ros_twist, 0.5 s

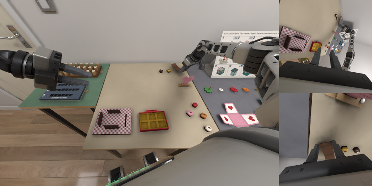R 548 -536 837, 30 5 -95, -15 99 0, 43. L 409 66 1047, 0 -82 -58, 0 -58 82, 29. Base. Head -20 50. Camera 112 -26 1266, 60 -22 -77, -34 -94 0

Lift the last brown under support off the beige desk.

right_twist: {linear: {x: -0.003, y: 0.015, z: 0.143}, angular: {x: -0.01, y: 0.02, z: 0.10}}
right_gripper: {position: 0.042}
left_twist: {linear: {x: 0.000, y: 0.000, z: 0.000}, angular: {x: 0.00, y: 0.00, z: 0.00}}
left_gripper: {position: 0.029}
cmd_vel: {linear: {x: 0.000, y: 0.000}, angular: {z: 0.000}}
head: {pan: 0.00, tilt: 0.00}
